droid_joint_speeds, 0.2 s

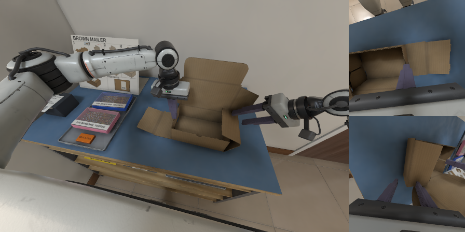R joints 55 63 -56 106 -88 59 -137, 515 -197 89, 33 56 -76, 4 80 60, 63. L joints 88 29 -87 95 89 -87 63, 475 86 81, 2 -9 -100, 5 99 -9, 0. Torso joints 314. Base. Head 12 50. Camera 143 16 479, 63 13 -77, 21 -98 0

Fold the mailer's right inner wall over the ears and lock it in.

[0.20, -0.24, -0.12, 0.15, -0.47, 0.18, 0.54, 0.61, 0.00, 0.00, 0.00, 0.00, 0.00, 0.00, 0.00, 1.00, 0.000, 0.000, 0.000, 0.00, 0.00, 0.00]
